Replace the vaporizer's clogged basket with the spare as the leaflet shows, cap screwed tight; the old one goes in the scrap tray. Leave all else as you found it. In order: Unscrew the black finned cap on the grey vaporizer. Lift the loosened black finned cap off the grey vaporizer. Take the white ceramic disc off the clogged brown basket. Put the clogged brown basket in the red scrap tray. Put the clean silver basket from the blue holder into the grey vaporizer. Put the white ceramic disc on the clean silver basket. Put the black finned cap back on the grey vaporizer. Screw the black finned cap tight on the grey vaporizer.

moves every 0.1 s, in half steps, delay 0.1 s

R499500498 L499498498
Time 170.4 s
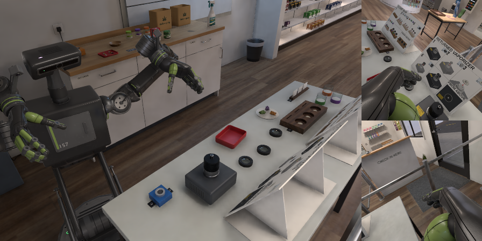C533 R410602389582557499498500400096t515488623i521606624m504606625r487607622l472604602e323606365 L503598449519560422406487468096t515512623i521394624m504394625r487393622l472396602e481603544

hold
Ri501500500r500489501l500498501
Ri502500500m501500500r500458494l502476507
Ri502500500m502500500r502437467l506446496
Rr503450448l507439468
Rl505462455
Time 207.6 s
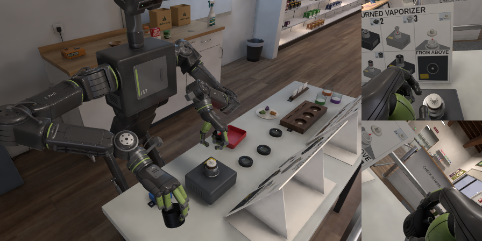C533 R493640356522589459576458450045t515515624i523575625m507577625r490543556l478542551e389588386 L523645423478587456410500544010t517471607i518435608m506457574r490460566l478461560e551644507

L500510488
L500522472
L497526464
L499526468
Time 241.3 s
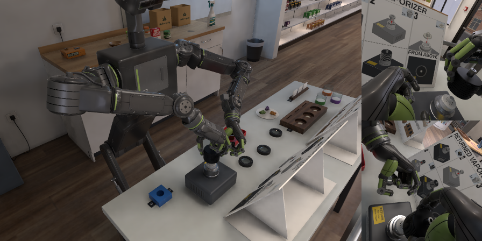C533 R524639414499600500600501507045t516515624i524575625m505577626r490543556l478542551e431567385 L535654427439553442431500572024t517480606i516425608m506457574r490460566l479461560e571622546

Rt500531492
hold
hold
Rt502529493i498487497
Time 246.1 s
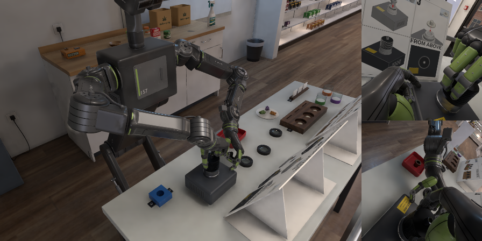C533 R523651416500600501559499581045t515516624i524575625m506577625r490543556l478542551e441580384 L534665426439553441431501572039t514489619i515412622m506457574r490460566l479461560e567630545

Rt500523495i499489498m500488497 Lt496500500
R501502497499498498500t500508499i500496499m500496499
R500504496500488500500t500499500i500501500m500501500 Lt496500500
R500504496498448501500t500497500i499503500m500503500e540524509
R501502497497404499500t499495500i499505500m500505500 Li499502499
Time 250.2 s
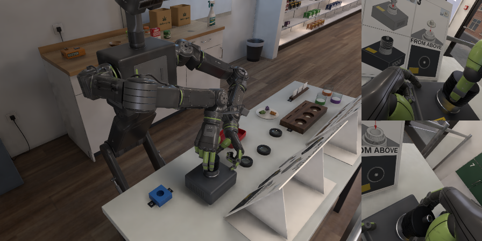C533 R523652416500600501458501409045t514516624i524577625m506576625r490540561l479540555e471577401 L534665426439553441431501572043t514492618i515412622m506457574r490460566l479461560e567630545

R499496498498620501500t505534490i498482496m500484495l500500498 Lt496502500
R499496498500620500500t505532492i498484497m499486496r500501498l500501498 Lt496503500i498499499
R498496497500620500500t505530492r500501498
R496496498498620501500t505528493i499485497m500487496l500501499
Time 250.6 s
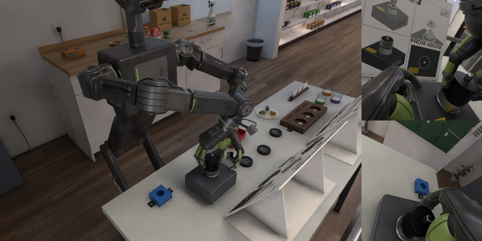C533 R524652416500600501401500487046t514516624i523577626m505577625r490541558l479541552e479585407 L534665426438553441431501573043t514493618i515412622m506457574r490460566l479461560e567630545

R496496498498620501500r499501499l500501499
R495496496500618500500 Lt496503500
R495498496500620500500t504529493r500501499e451508453
R495498496500622500500t505530493i498485497r500502499 Li498498500
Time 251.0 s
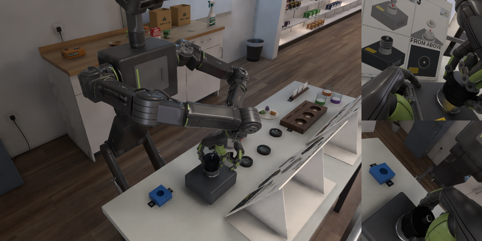C533 R524652416500600500420500560046t514516624i524577625m506576625r490542557l478541551e475589403 L534665426438553441431501573044t514493618i515412622m506457574r490460566l479461560e567630545

R493498497500622500500 Lt496503499
R493498497502620499500t506531492i498484497m499486496
R493498497502622499500 Lt496503499
R495498499500620500500t507532492 Li498498501
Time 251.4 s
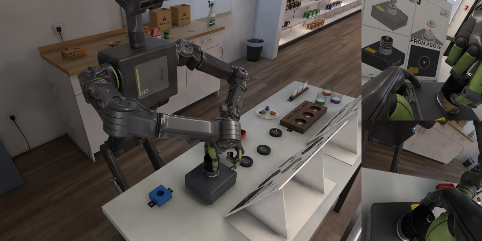C533 R524652416500600499498501600046t513516624i524577625m506576625r490543556l478542551e458588390 L534665426438553441431501573046t514495617i515412622m506457574r490460566l479461560e567630545

R495498499500612500500t507533492 Lt497503500
R494496501502572496500
R494496501502526496500
Lt497503500
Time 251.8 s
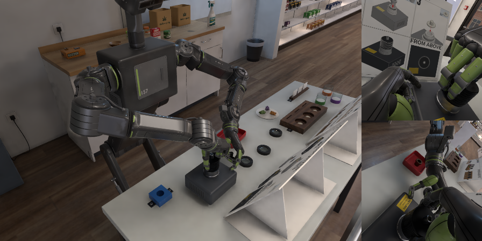C533 R524652416500600500559500581046t514516624i523577626m505577625r490543556l478542551e441581384 L534665426439553441431501573047t513496617i515412623m506457574r490460566l479461560e567630545

hold
Rt505524495i499487498m500489497 Li499498499
R494498501500498500500t502508499i500496499m500496499 Lt497503499
R494498501500488500500t500499500i500501500m500501500 Lt496503499
R494498501500448500500t500497500i500503500m500503500 Lt495503500
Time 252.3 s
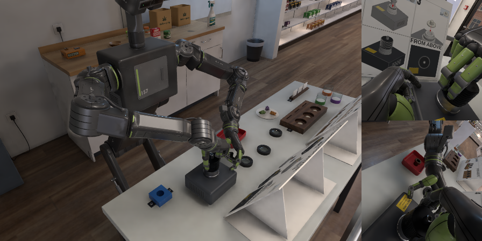C533 R524652416500600500558500581047t514515624i524578625m505578625r490543556l478542551e441581384 L534665426439553441431501573048t514498617i515412622m506457574r490460566l479461560e567630545

R496498500500404500500t500495500i500504500m500504500 Lt495503500
R499498498502384499500t501489500i500510500m501510500r500498504l500500503 Lt495504500
R502498499502382499500t501492500i500506500r500499503l500499503
R501498502500380500500t501497500m501504500r500498507l501498506 Lt495504499
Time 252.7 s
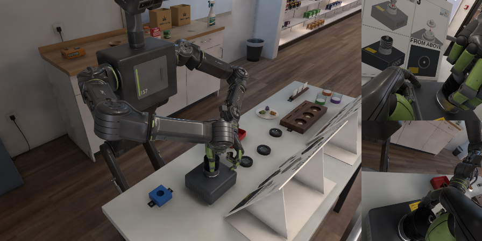C533 R523652416500600500492500600063t514507624i524586626m506586625r490542558l478541553e454588388 L534665426439553441431501573050t513499617i515412622m506457574r490460566l479461560e567630545

R499498503499380498500r500500504
R498498501499380498500m500498500r500500504l500500503 Lt494502499
R497498499498380501500r500500502l500500502 Lt494505499
R499496498498382501500r500500502e546478549 Lt495502499
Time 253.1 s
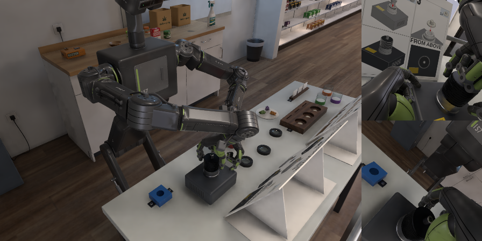C533 R524652416501600501417500555065t515507624i524587626m506587625r490541563l478540558e472590400 L534665426438553441431500573051t513501616i515412622m506457574r490460566l479461560e567630545

R499496498499382498500 Lt493502499
R496498498499382498500r500499501l500500501e514460520 Lt493501500
R496498498497382499500r500499501
R499498498500380500500e492452502 Lt495501499
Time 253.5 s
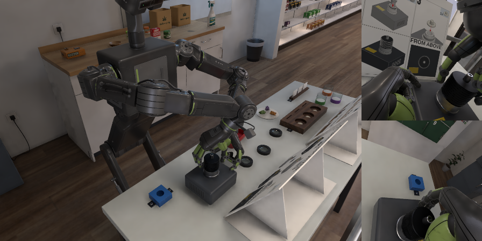C533 R524652416500600500405501470065t515507624i524587626m506587625r490541565l478539559e478584407 L534665426438553441431500573053t513502616i515411622m506457574r490460566l479461560e567630545

R497498499500382500500 Lt495501499
R497498499500382500500
R497498499500382500500 Lt494501500i499500501
R497498499500382500500 Lt497502500
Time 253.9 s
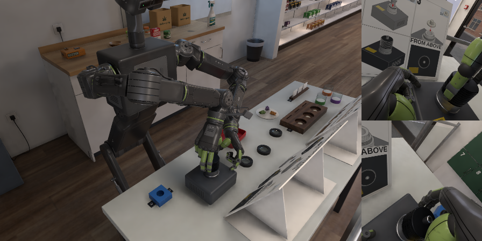C533 R524652416500600500465500406065t515507624i524587626m506587625r490540566l478540559e474574405 L534665426438553441431500573053t513502616i515411622m506457574r490460566l479461560e567630545

R498498501502384499500 Lt496502500
R497498499502382499500 Lt495502500
R497498499502382499500 Lt497501500
R496500500502382499500
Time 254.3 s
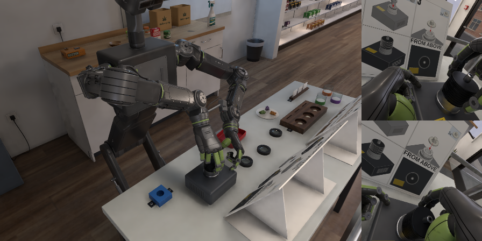C533 R524651416500600500551500414065t515507624i524587626m506587625r490540566l478540559e460568396 L534665426439553441431501572053t513502616i515412623m506457574r490460566l479461560e567630545

R497498499501390497500 Li498499499
R497498499501432497500 Lt497504499
R499498498 Lt496501499
R502498499502498499500 Lt495502500i499500500
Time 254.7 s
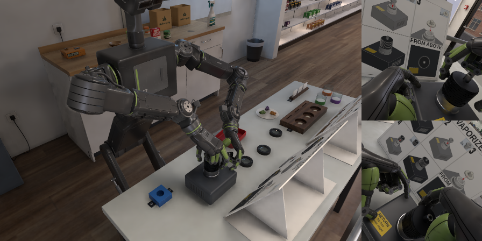C533 R523652416500600500593500462065t515507624i524587626m506587625r490540566l478540559e443568388 L534665426439553441431501573054t513504616i515412622m506457574r490460566l479461560e567630545

Lt497500500
Rt500506500i500495500m500494500 Lt496500500
R497498499500502500500t500512500i500489500m500488500
R497498499500512500500t500512500i500489500m500488500 Lt495502500
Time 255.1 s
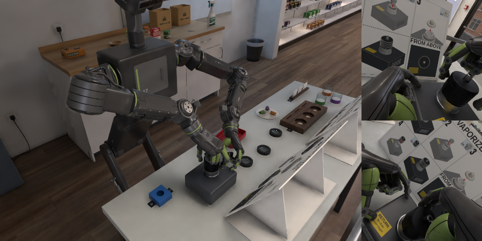C533 R524651416500600500592500462059t515510624i524584626m506583626r490540566l478540559e442569387 L534665426438553441431501573054t514504616i515412622m506457574r490460566l479461560e567630545

R498500501500554500500t500510500i500494500m500495500e543498517 Lt496500500
R498500501498596501500t501506499m500497498 Lt495500500
R498500501498614501500t502522495i499490498m500490496r500500498l501500498 Lt497499500
R497500499498620501500t504536489i498482496m500482494r500500497e593508549
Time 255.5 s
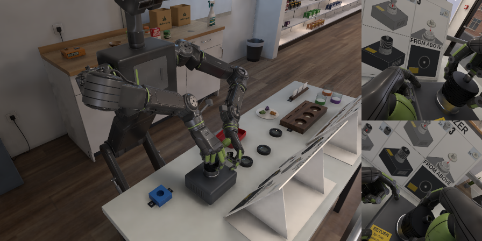C533 R524652416500600500555500417047t514516624i524578626m506577625r490540565l478540559e456569393 L534665426438553441431500573054t513503617i515411622m506457574r490460566l479461560e567630545

R497498499498622501500t505539487i498481495m500481494l501500497
R499498498498620501500t505541486i497478495m499479494r500500497 Lt495502500i499501500
R499496498498620501500r500500497l501500498 Lt496500500
R499496498498620501500t505540487l500500498 Lt495501500
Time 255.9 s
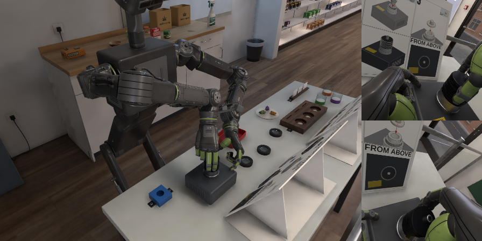C533 R524652416500600500468500405045t514516624i524577625m505576625r490540561l479540556e472574403 L534665426438553441431500573054t514503617i515412622m506457574r490460566l479461560e567630545

R497498499500620500500t505538488i498481496m501481494r500500497l500500498 Lt496500500
R496498498500620500500t505534490i498482497m501483495l500500498 Lt495500499
R496498498500618500500t504531492i498484497m501484496r500501497l500501498 Lt495499499
R496498498498618501500t504529493i498485497m500485496l500501498 Lt499500500
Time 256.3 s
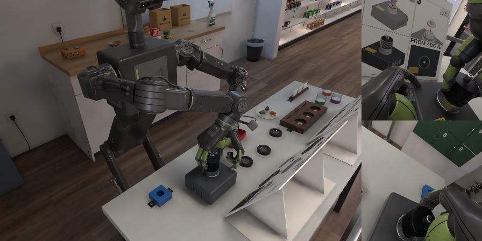C533 R524652416501600500406501465045t514516624i524577625m506576625r490540558l479540553e478583407 L534665426438553441431500573054t514504616i515412622m506457574r490460566l479461560e567630545

R496498498500620500500t504527493i498486497m500486496l500501498 Lt495499500
R496498498500620500500t504526494m500487496r500501499 Lt497503500
R496498498500622500500t504525495i498487498l500501499e471518466 Lt495500500
R496498498500622500500t504528494i498486498r499501499 Lt498500500i498501500
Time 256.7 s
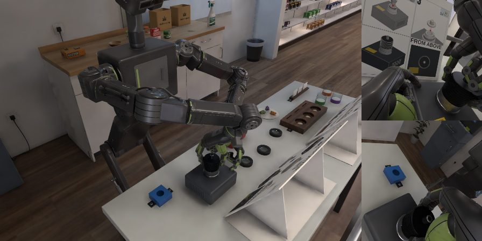C533 R524652416500600500409500541046t514516624i525577625m506576625r490541557l478541551e477589405 L534665426438553441431501573055t514504617i515412622m506457574r490460566l479461560e567630545

R496498498500620500500t504531492m500486496r499501499 Lt496499500
R495498496500620500500i498485497r499501499e419498439
R495498499502622499500t505532492m500485496 Lt495499499
R495498499502620499500i497484497
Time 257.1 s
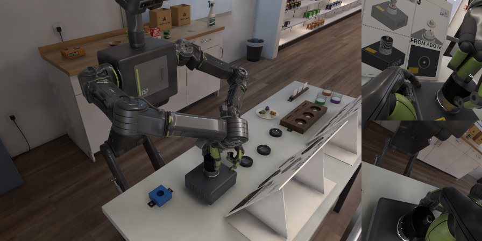C533 R524652416500600499475501597046t513516624i525577625m506576625r490542556l478542551e464589393 L534665426438553441431501573054t514504617i515412622m506457574r490460566l479461560e567630545

R495498499500622500500r500501500e400468457 Lt495502500i498501499
R495498499500612500500t506532492 Lt495500500
R496498500501572497500 Lt495499500
R496498500502526496500 Lt495500500
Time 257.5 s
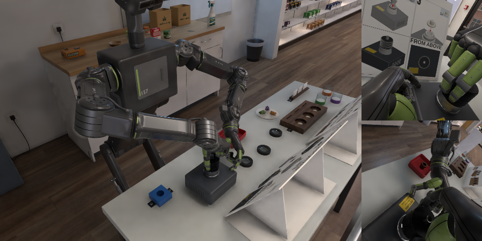C533 R524652416499600500555501584046t514516624i524577626m506576625r490543556l478542551e444583384 L534665426438553441431500573054t513504616i515412621m506457574r490460566l479461560e567630545

Lt499500500i499501500
R496498500500500500500 Lt496502500i499501501
Rt504524495i499488498m500488497 Lt498500500
R494498501500498500500t501508499i499496499m500496499 L497508502t496499500
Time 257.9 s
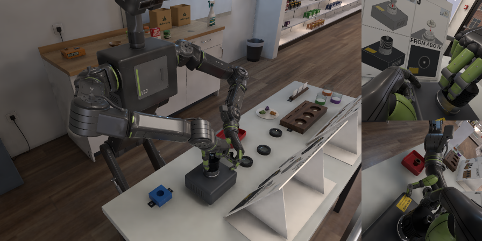C533 R524652416500600500559500581046t514516624i524577626m506576625r490543556l478542551e441582384 L534665426438553441431501573055t514504616i515413622m506457574r490460566l479461560e568630545

R494498501500488500500t500499500i500501500m500501500 L497510502t498499500
R496498500500448500500t500497500i500503500m500503500 Lt495499499
R497500499500404500500t501495500i500505500m500504500 Lt496502499
R499500498500384500500t501490500i500510500m501510500r500498503l501498502 Lt495499500
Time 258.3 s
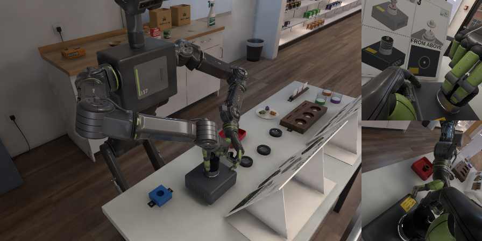C533 R523652416500600500535500594051t514513624i524580626m505580626r490543556l478542551e444584384 L534665426439553441431501572054t514504616i515412622m506457574r490460566l479461560e567630545

R500498500500382500500t501493500i500506500r500499503l501497503 Lt497501500
R498498501500382500500t501497500m501504500r500498506l500499504 L497510502t498499500
R498498501500380500500r500500504l500499503 Lt498499500i498499500
R498498501500380500500r500500503 Lt496502500
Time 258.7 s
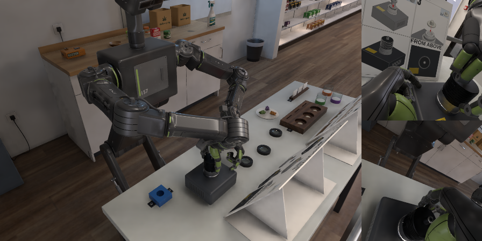C533 R523652416500600500441500581066t515506624i524587626m506587626r490541562l478540555e468590397 L534665426439553441431501573054t514504616i515413622m506457574r490460566l479461560e567630545

R500498500500378500500r500500502l501500502e562486561 Lt495500500
R499498498499380498500r500500502l501500502 Lt496502500
R498498497497380499500r500500502 Lt497500500
R496498498497380499500r500500502l500500502
